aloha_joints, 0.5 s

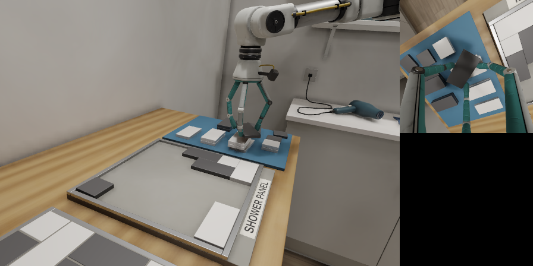R joints 97 73 -112 113 86 -80 10, 472 -440 69, -6 -4 -100, 87 49 -8, 62, tips 0 -40 199, 31 18 200, -31 18 199. Torso joints 463. Base. Camera 373 253 303, 30 -88 -36, -93 -35 8
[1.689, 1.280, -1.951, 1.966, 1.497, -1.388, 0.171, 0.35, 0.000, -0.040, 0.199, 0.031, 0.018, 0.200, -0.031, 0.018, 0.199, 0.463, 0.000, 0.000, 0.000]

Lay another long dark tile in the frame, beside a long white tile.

[1.670, 0.964, -1.968, 2.167, 1.433, -1.446, 0.023, 0.27, 0.000, -0.032, 0.198, 0.029, 0.013, 0.199, -0.029, 0.013, 0.198, 0.462, 0.000, 0.000, 0.000]
